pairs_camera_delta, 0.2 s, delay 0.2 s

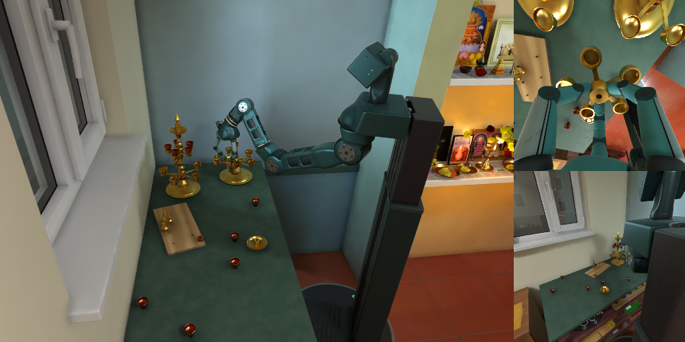R -124 -65 1620, -2 86 51, 100 -1 5, 27, tips 0 -23 151, 19 11 151, -18 10 151. Base. Camera 1019, 3 -86 -51

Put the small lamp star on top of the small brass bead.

position x=+16 y=-84 z=+63 rotation rx=+0.2 ry=+7.8 rz=+4.8 grip=-15 thumb thumb_x=+0 thumb_y=+13 thumb_z=-6 index index_x=-17 index_y=-10 index_z=-9 middle middle_x=+17 middle_y=-9 middle_z=-9 | base forward=+0 left=+0 turn_left=+0.0
